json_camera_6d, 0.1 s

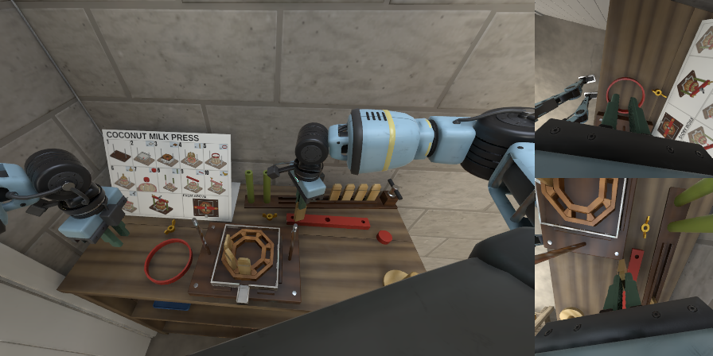R 97 72 587, 0 70 71, -33 -67 66, 7. L -356 143 490, -2 72 70, 8 -69 72, 18. Base. Head -16 45. Camera 618, 0 -71 -71
{"right": {"position": [0.097, 0.072, 0.587], "rotation": [-0.945, 0.234, -0.229, -0.328, -0.673, 0.663], "gripper": 0.007}, "left": {"position": [-0.356, 0.143, 0.490], "rotation": [-0.997, -0.066, 0.044, 0.078, -0.693, 0.717], "gripper": 0.018}, "base": [0.000, 0.000, 0.000], "head": [-0.278, 0.785]}

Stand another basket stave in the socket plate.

{"right": {"position": [0.056, 0.105, 0.550], "rotation": [-0.898, 0.312, -0.311, -0.441, -0.635, 0.635], "gripper": 0.000}, "left": {"position": [-0.356, 0.143, 0.489], "rotation": [-0.997, -0.066, 0.044, 0.078, -0.694, 0.716], "gripper": 0.018}, "base": [0.000, 0.000, 0.000], "head": [-0.278, 0.784]}
